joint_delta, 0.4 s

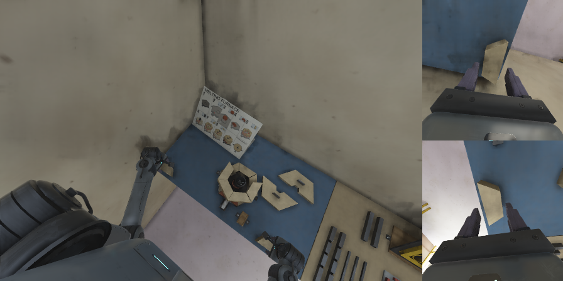R joints -24 -3 10 98 -4 -74 80, 262 -292 90, 0 0 -100, 100 4 0, 57. L joints -14 -10 37 93 -4 -76 60, 254 416 90, 0 0 -100, -100 -8 0, 58. Torso joints 727. Base. Camera 209 35 1018, 34 24 -91, 58 -81 0

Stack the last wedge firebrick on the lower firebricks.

R500500500498501501500500 L499509497481479514520500 T501 B500500500
